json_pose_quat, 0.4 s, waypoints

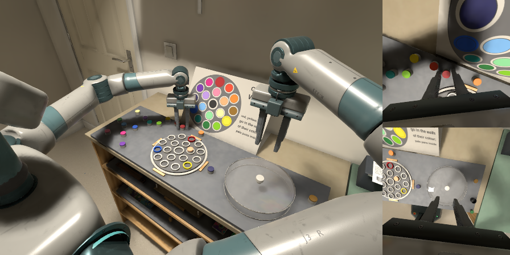R 560 -270 247, 0 0 -100, 0 -100 0, 44. L 704 165 37, 0 0 -100, 50 -87 0, 35. Base. Camera 54 -364 664, 64 47 -61, 58 -81 -1
{"right": {"position": [0.560, -0.270, 0.247], "rotation": [0.002, 1.000, 0.000, -0.001], "gripper": 0.044}, "left": {"position": [0.704, 0.165, 0.037], "rotation": [0.001, -0.966, -0.258, 0.002], "gripper": 0.035}, "base": [0.000, 0.000, 0.000]}

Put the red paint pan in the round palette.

{"right": {"position": [0.560, -0.271, 0.248], "rotation": [0.001, 1.000, 0.000, 0.000]}, "left": {"rotation": [0.001, -0.966, -0.257, -0.003], "gripper": 0.004}}
